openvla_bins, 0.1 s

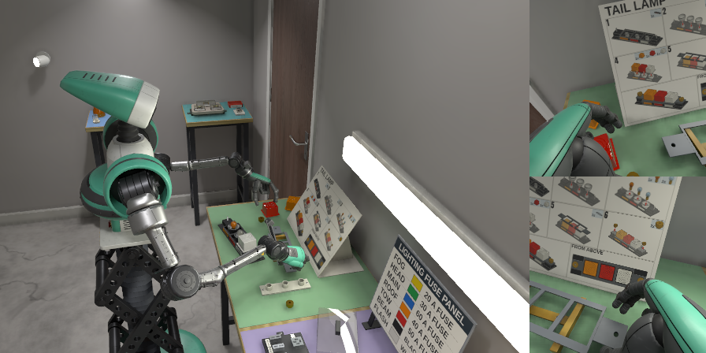R 95 313 1716, -11 54 83, 98 -8 17, 53, tips 15 13 124, 24 81 125, 7 81 126, -10 40 66, -21 39 60. L 6 106 2007, 15 99 5, -93 16 -33, 69, tips 15 -5 124, 24 -88 126, 7 -89 126, -10 -41 66, -21 -39 59. Base. Camera 1124, 2 -89 -46

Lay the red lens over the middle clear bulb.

128 128 128 128 128 128 142 128 128 128 128 128 128 128 128 128 128 128 128 128 128 128 132 128 141 127 130 129 184 128 128 128 128 128 128 128 128 128 128 128 128 128 128 128 128 128 128
